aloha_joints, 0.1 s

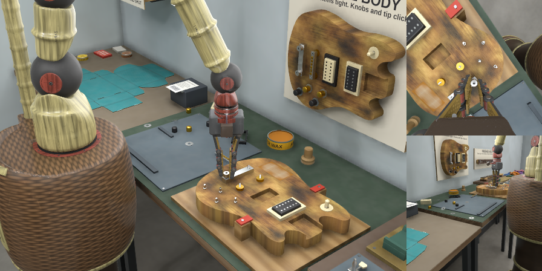R joints 25 7 42 107 1 24 91, 425 -184 920, 0 0 -100, -89 46 0, 15. Torso joints 288. Base. Camera -166 -1270 1695, 38 79 -47, 90 -44 -2
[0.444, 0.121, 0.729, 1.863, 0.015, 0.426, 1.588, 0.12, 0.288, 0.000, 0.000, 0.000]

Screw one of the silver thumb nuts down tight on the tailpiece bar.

[0.442, 0.127, 0.725, 1.860, 0.008, 0.434, 2.076, 0.00, 0.288, 0.000, 0.000, 0.000]
